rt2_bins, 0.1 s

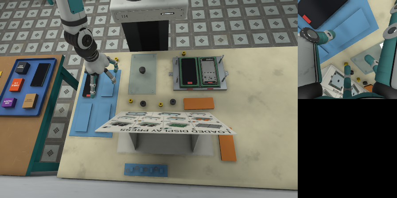R 367 -164 104, 0 1 -100, 2 100 1, 89, tips 0 -52 147, 112 -36 130, 31 42 147, -31 42 147, -113 -37 129. Base. Camera 759 119 739, -39 -10 -92, -3 99 -10

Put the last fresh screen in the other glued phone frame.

0 126 110 122 128 128 128 111 128 128 128 128 128 128 128 128 128 128 128 128 128 128 128 128 128 128
